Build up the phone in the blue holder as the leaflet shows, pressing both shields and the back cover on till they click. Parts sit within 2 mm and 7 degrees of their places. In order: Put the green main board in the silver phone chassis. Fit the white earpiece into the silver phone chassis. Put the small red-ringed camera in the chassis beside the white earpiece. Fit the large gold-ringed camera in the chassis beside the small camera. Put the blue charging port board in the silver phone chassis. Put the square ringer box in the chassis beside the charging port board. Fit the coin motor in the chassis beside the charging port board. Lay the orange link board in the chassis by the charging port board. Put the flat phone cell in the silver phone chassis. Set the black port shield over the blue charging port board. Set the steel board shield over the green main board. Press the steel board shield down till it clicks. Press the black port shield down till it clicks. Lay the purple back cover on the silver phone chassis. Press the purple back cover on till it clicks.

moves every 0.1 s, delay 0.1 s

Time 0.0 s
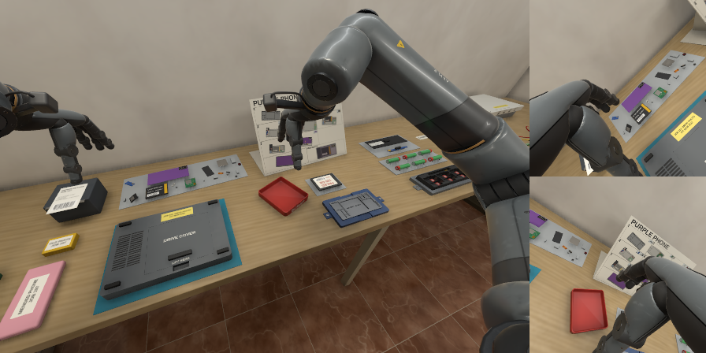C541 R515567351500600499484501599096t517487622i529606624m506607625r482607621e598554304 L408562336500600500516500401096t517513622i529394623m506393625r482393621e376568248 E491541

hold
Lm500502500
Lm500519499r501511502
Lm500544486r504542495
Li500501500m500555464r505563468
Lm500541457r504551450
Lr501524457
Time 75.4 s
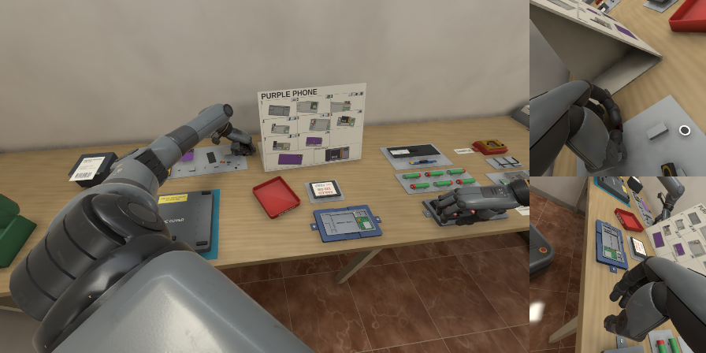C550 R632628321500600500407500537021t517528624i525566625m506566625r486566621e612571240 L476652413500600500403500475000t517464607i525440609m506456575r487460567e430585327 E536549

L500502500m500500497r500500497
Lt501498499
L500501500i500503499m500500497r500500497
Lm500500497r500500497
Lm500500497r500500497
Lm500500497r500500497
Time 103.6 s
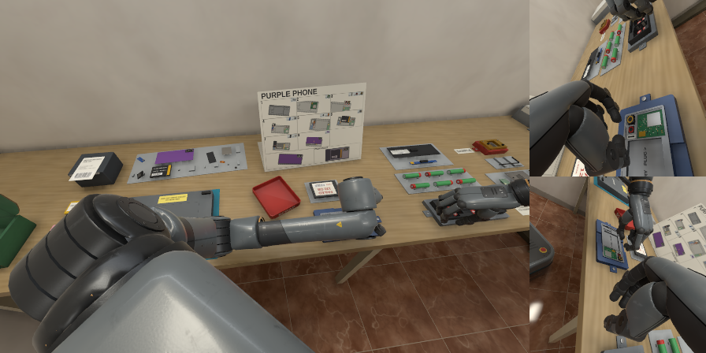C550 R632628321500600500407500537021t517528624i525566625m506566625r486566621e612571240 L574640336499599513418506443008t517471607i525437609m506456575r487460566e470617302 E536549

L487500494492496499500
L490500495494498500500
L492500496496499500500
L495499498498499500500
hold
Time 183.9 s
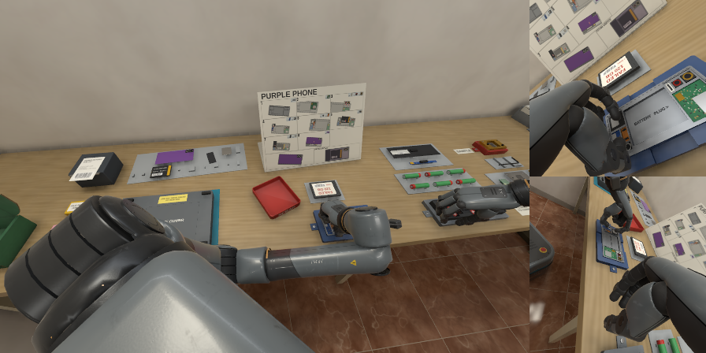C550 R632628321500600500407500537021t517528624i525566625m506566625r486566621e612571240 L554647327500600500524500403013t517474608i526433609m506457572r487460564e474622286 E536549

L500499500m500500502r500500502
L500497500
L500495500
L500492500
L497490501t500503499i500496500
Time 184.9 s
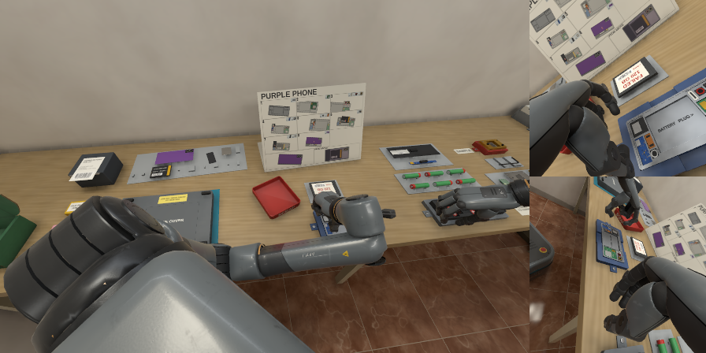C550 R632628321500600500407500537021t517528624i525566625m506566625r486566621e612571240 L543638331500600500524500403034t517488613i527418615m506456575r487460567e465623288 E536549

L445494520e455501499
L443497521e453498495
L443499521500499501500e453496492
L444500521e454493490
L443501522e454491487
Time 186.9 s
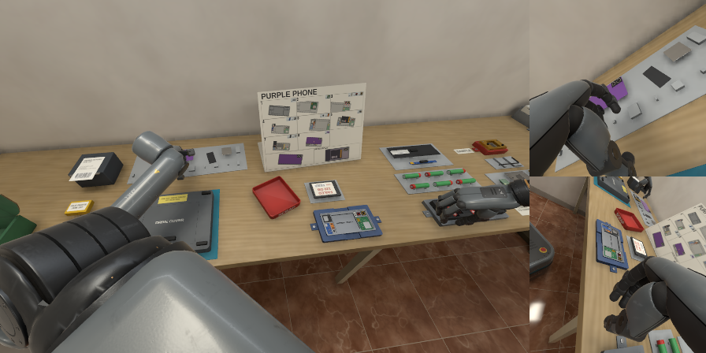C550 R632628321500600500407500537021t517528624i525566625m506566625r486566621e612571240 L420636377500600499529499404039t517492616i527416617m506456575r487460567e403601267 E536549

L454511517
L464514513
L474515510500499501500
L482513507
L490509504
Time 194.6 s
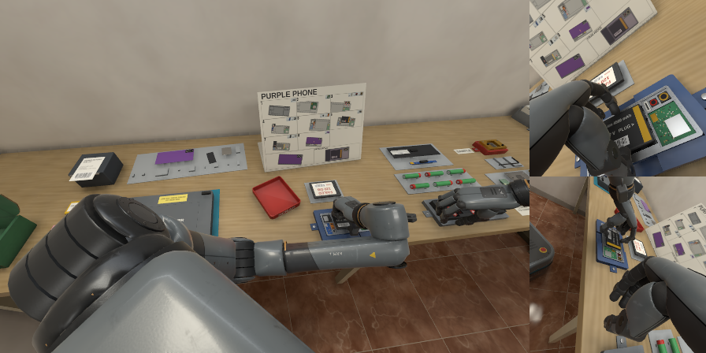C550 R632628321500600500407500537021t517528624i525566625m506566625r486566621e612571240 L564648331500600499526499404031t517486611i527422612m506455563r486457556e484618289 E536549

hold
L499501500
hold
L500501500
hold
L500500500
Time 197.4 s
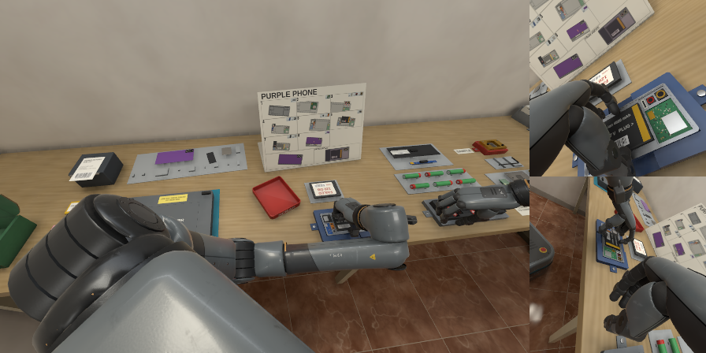C550 R632628321500600500407500537021t517528624i525566625m506566625r486566621e612571240 L565649330500600499525499403032t517486611i527422612m506455563r486457556e484618288 E536549

Lt500501501i500499501
Lt500501502i500498503
L499500500t499503504i500496505m500500502r500501502
Lm500501505r500501505
Lt500503502i501496502m500501505r500501504
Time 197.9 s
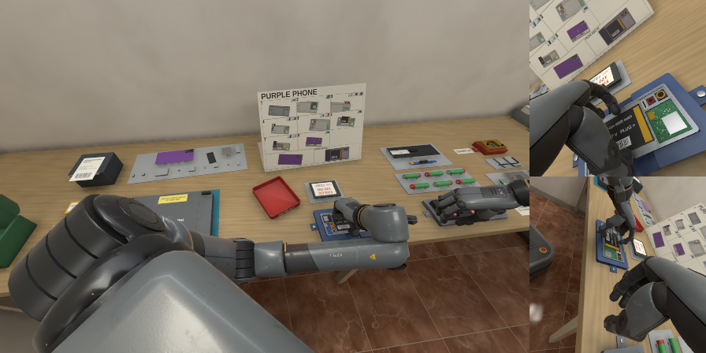C550 R632628321500600500407500537021t517528624i525566625m506566625r486566621e612571240 L565648330501600500525500403035t517489615i527420616m506456566r487458559e484619289 E536549

Li500495502
hold
L500502501i500495502
L499501501
L499499501i501495500
L499497501
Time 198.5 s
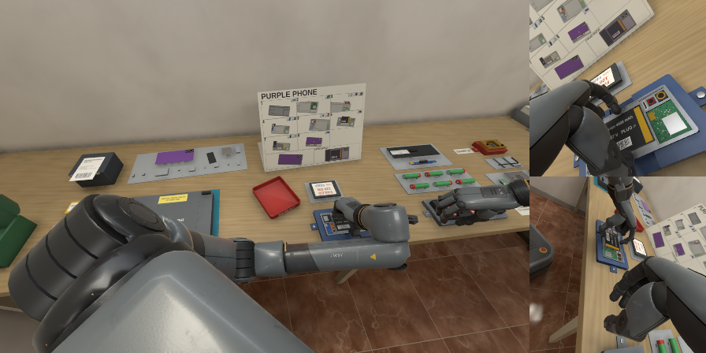C550 R632628321500600500407500537021t517528624i525566625m506566625r486566621e612571240 L565647330501600500525500403037t517490615i527417618m506456569r487459561e484618289 E536549

L500494501
L500494500i500501499m500500502r500501502
Lm500500504r500501504
Lt500501500i500502500m500500505r500501504
Lr500500503
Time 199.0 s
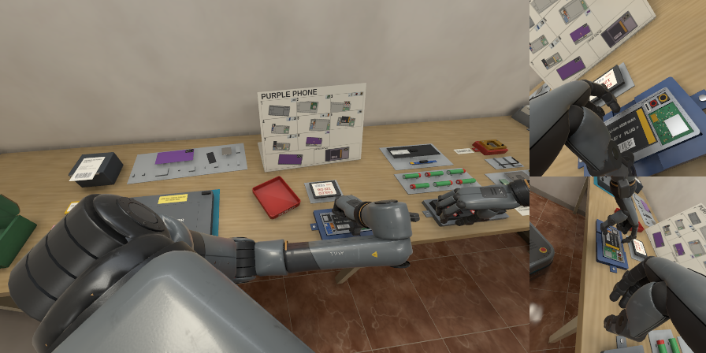C550 R632628321500600500407500537021t517528624i525566625m506566625r486566621e612571240 L564645330500600499525499403039t517491615i527415617m506456572r487460564e484618289 E536549

Lm500500502r500500502
L497497501500501500500t500495493i500506492m500500501r500500502
L492492504500502500500t500491494i499509494m500500501
L484488508500503500500t500497500i500503500m500500499r500500499
L476485511500505500500t500499498i500500498m500500501r500500501
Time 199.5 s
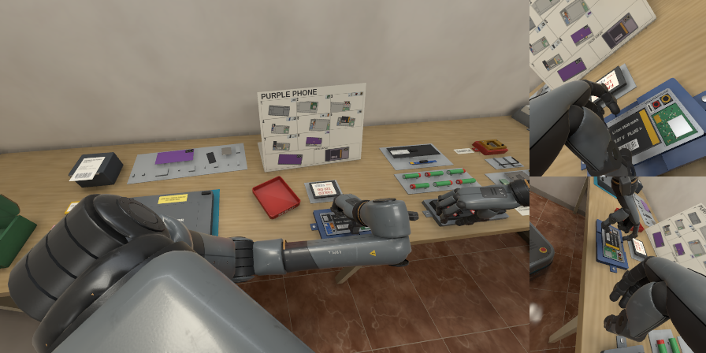C550 R632628321500600500407500537021t517528624i525566625m506566625r486566621e612571240 L563644331500600499524499403031t517487610i527422611m506456575r487460567e483619289 E536549

L467485516500507500500t500498497i500502497r500500501
L458487521500509500500t500498496i500502496m500500501r500500501e459505511
L451491524501512501500t500497498i500503499e450503511
L447495526501514501500t500500499i500503499e444500506
L445497527500515500500t500498500i500505499m500500498r500500498e440497502
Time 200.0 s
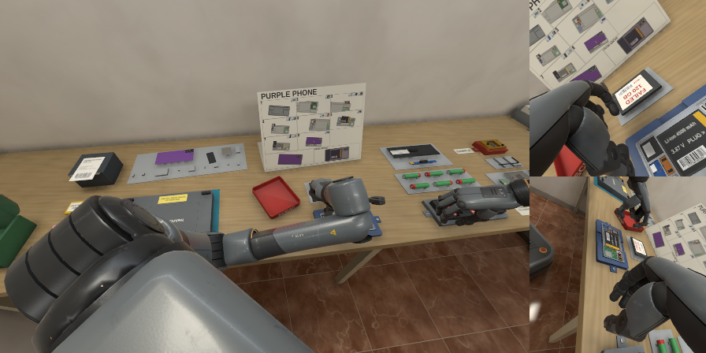C550 R632628321500600500407500537021t517528624i525566625m506566625r486566621e612571240 L543637341500600500508500400027t517483608i527424609m506456575r487460567e464621294 E536549

L445499527500515500500t500499500i500501500m500500499r500500499e439492499
L446500527500516500500t500496500i500502500m500500499r500500499e441487496
L446500527500517500500t500499500i500498501m500500501r500500501e442483492
L446500527501517500500e445479490
L445500527501517500500i500498500
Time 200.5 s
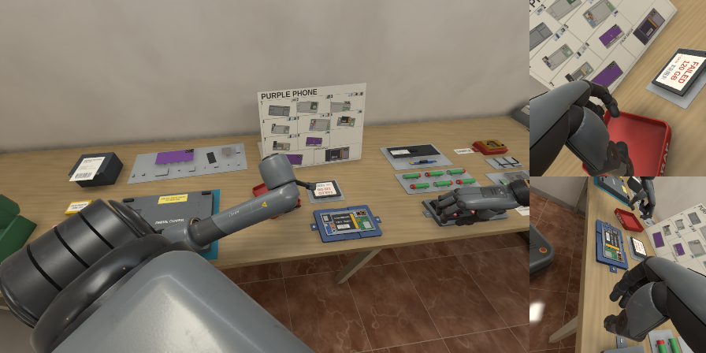C550 R632628321500600500407500537021t517528624i525566625m506566625r486566621e612571240 L513636356500600499478499403022t518480608i526428609m506456574r487460566e431616292 E536549

L446500527500517500500
L447500529500517500500
L448501531501517500500
L449501533501517501500
L451501535500517501500
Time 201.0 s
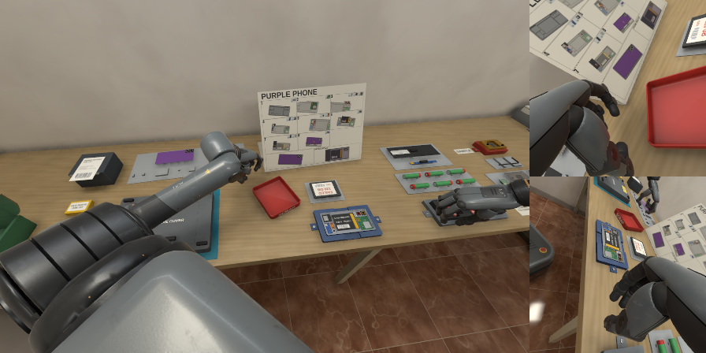C550 R632628321500600500407500537021t517528624i525566625m506566625r486566621e612571240 L483636372500600500447500415024t517481608i526426609m506456575r487460567e407601287 E536549

L453501538500516500500
L455502540500515500500
L457504541500515500500
L460508540500514500500
L464514536500512500500
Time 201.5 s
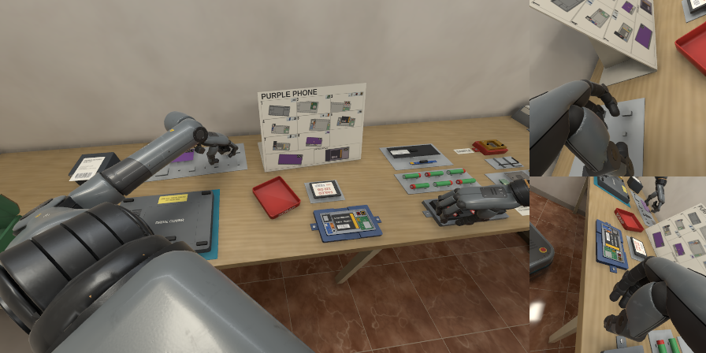C550 R632628321500600500407500537021t517528624i525566625m506566625r486566621e612571240 L454637395500600500422500437024t517481608i526426609m506456575r487460567e403588300 E536549

L469517530500509500500
L475518524501507501500
L482516516501505501500
L489512510500503501500
L494507506
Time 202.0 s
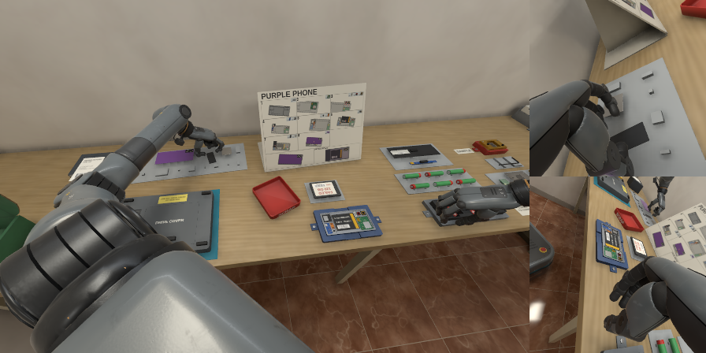C550 R632628321500600500407500537021t517528624i525566625m506566625r486566621e612571240 L441645408501600500414501449024t517481608i526426609m506456575r487460567e411588310 E536549

L497503503
hold
hold
hold
L500502500
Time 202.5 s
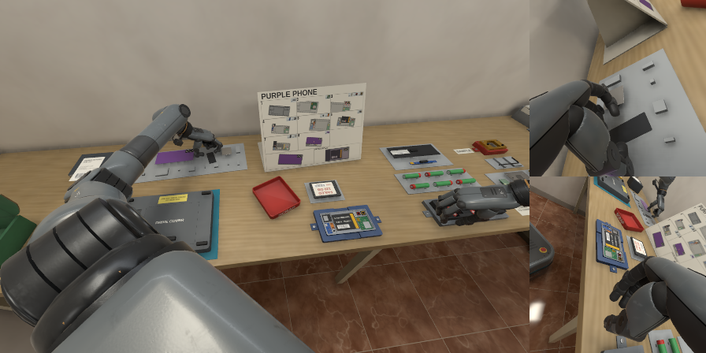C550 R632628321500600500407500537021t517528624i525566625m506566625r486566621e612571240 L439647410500600500414500450024t517481608i526426609m506456575r487460567e413588313 E536549

L501507500
L501510500
L501508500
L500506500
L500505500
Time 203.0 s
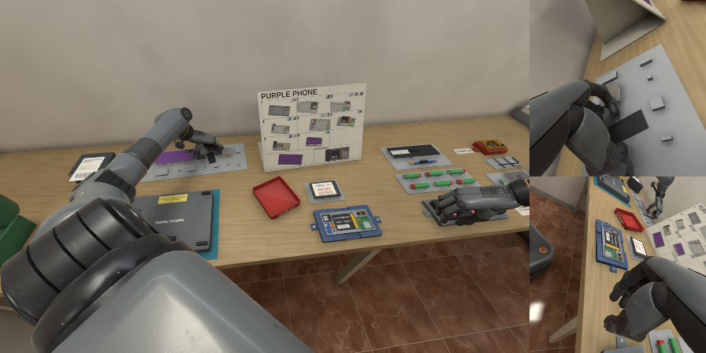C550 R632628321500600500407500537021t517528624i525566625m506566625r486566621e612571240 L439651410500600500414500450024t517481608i526426609m506456575r487460567e414589313 E536549

L500504500
L500502500
hold
hold
Lt500495500i500505500
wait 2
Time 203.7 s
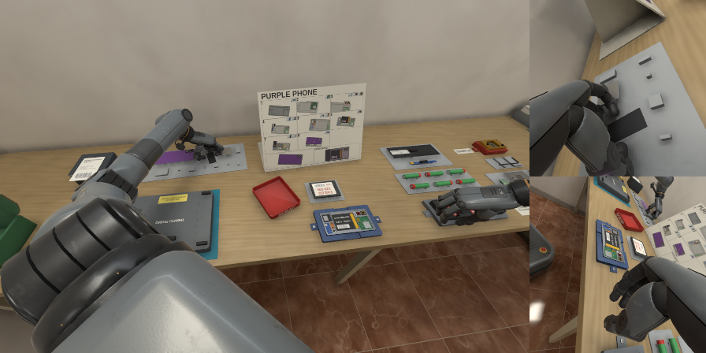C550 R632628321500600500407500537021t517528624i525566625m506566625r486566621e612571240 L440652410500600500414500450021t517479608i526428609m506456575r487460567e415589313 E536549

Li500504500
Li500504500
L500502500t500498500i500504500
Lt500497500i500504500
L500501500t500496500i500504500
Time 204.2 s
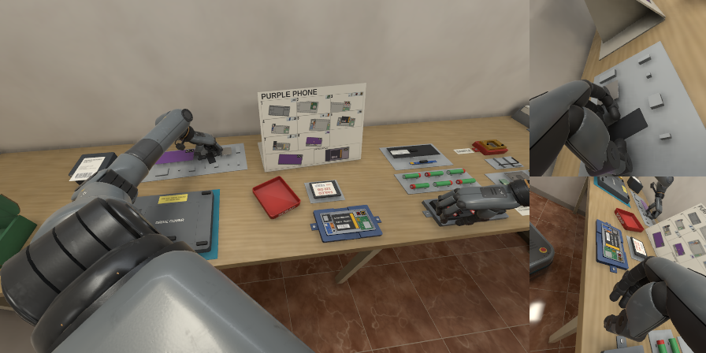C550 R632628321500600500407500537021t517528624i525566625m506566625r486566621e612571240 L439652410500600500414500450015t518477607i526434608m506456575r487460567e415589313 E536549

Lt500499500i500500501
Lt500498499i500502499m500500499r500500499
Lt500497499i500503499m500500497r500500497
hold
Lt500496499i499505499m500500497r500500497
Lm500500497r500500497
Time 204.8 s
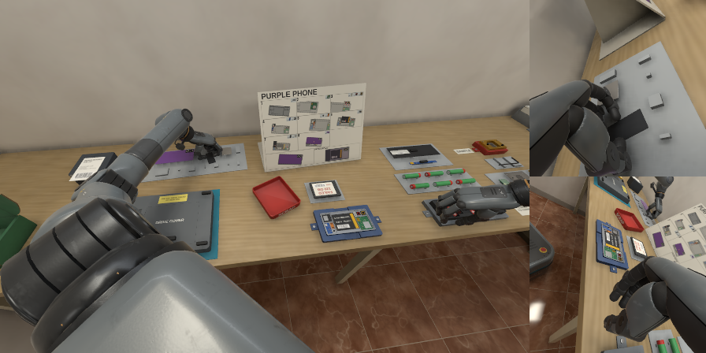C550 R632628321500600500407500537021t517528624i525566625m506566625r486566621e612571240 L439652410500600500414500450014t517475608i526434609m506456572r487460564e415589313 E536549

hold
Lm500500497r500500497
hold
L500500500m500500497r500499498
hold
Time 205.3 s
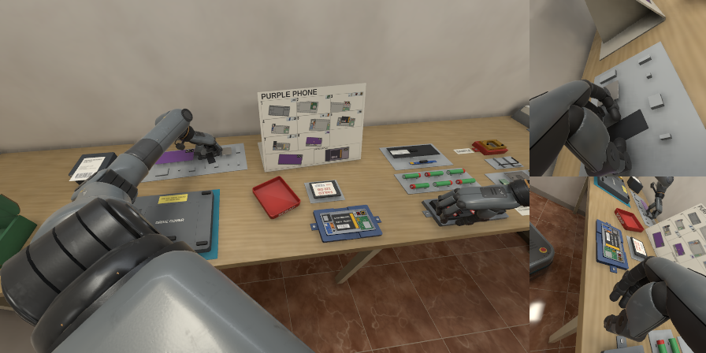C550 R632628321500600500407500537021t517528624i525566625m506566625r486566621e612571240 L439652410500600500414500449013t517475608i526435609m506456568r487460560e415589313 E536549

L500498500
L500496500m500499498r500499498
L500494500
L500492499
L504489497
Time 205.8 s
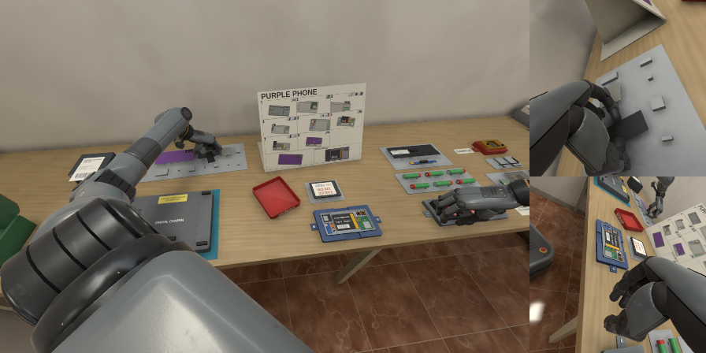C550 R632628321500600500407500537021t517528624i525566625m506566625r486566621e612571240 L439650410500600500414500450014t517475608i526435610m506455565r487458558e414589313 E536549

L511486492
L519482486500501499500
L526479480500502499500
L534479475500503500500
L542482469500503500500
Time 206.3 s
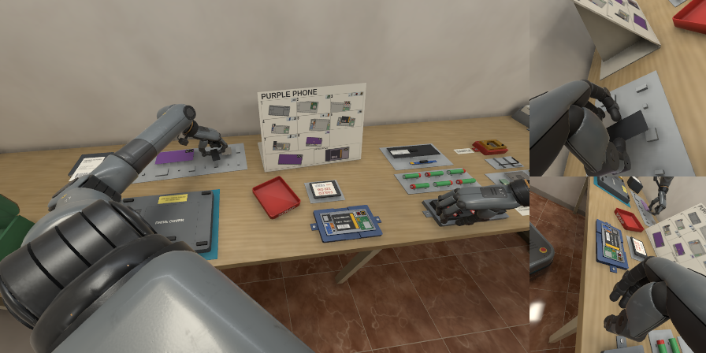C550 R632628321500600500407500537021t517528624i525566625m506566625r486566621e612571240 L449641403500600500413500451014t517475608i526435610m506455565r487458558e409588308 E536549

L546487466500503500500
L548493465499504499500
L549497465499504499500
L549500465500504500500
L549500465500504499500
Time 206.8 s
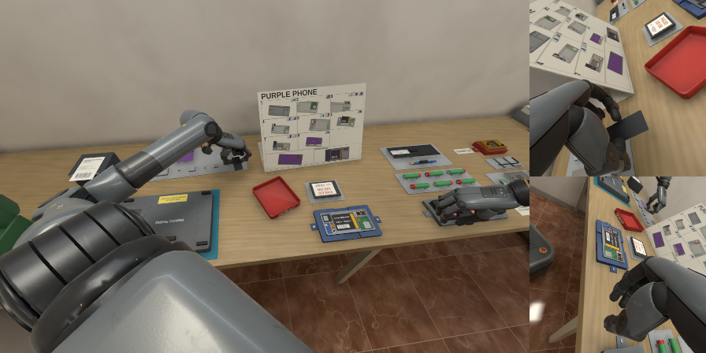C550 R632628321500600500407500537021t517528624i525566625m506566625r486566621e612571240 L475636385500600500410500457014t517475608i526435610m506455565r487458558e405589301 E536549

L549499465500504499500
L548499465500505500500
L548500466500505500500
L549500465499504499500
L549499465499504499500
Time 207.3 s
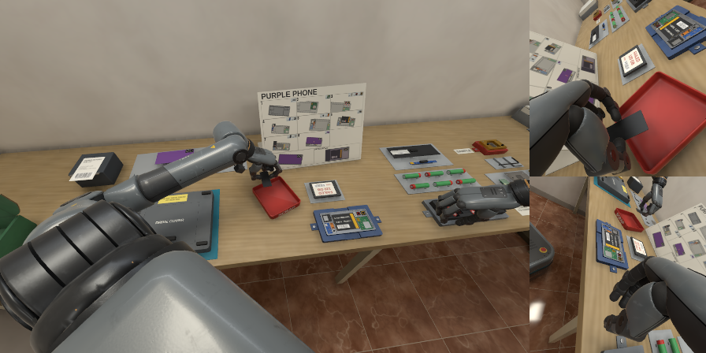C550 R632628321500600500407500537021t517528624i525566625m506566625r486566621e612571240 L505636364500600500406500465014t517475608i526435610m506455565r487458558e411595303 E536549

L548499465500504499500t502497499i499505497
L548499465500504499500
L548501466500504500500
L548504466500504500500
L545508468500503499500
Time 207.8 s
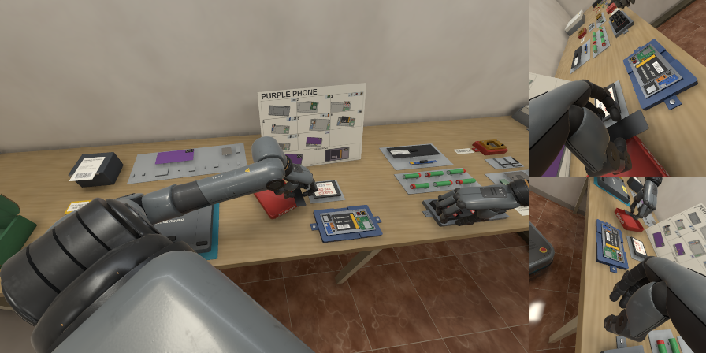C550 R632628321500600500407500537021t517528624i525566625m506566625r486566621e612571240 L530636346500600500404500472014t517475609i526435609m506455565r487458558e423602308 E536549

L540512471500503499500
L534515475
L526516481500502499500
L519515486
L512511491
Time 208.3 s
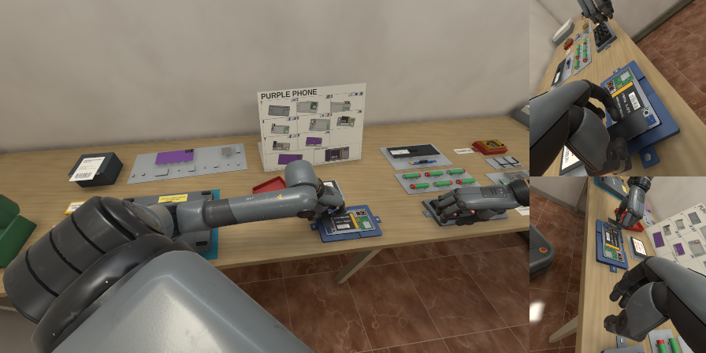C550 R632628321500600500407500537021t517528624i525566625m506566625r486566621e612571240 L550645332500600500403500477014t517475609i526435609m506455565r487458558e440611308 E536549

L506508495
L502506498
L500504500
hold
hold
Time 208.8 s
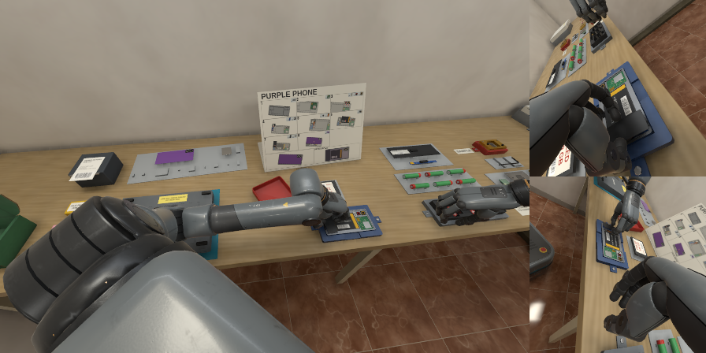C550 R632628321500600500407500537021t517528624i525566625m506566625r486566621e612571240 L552648331501600500403501477014t517475609i526435609m506455565r487458558e441612307 E536549

hold
L500500501
L501501503
L501502503
L500503501
L500502500
L500501500
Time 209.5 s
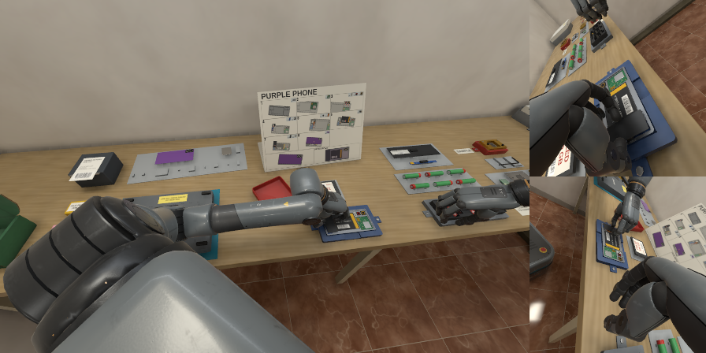C550 R632628321500600500407500537021t517528624i525566625m506566625r486566621e612571240 L552649332501600500403501477014t517475609i526435609m506455565r487458558e441612307 E536549

L500501500
hold
L500501500
L500501500
hold
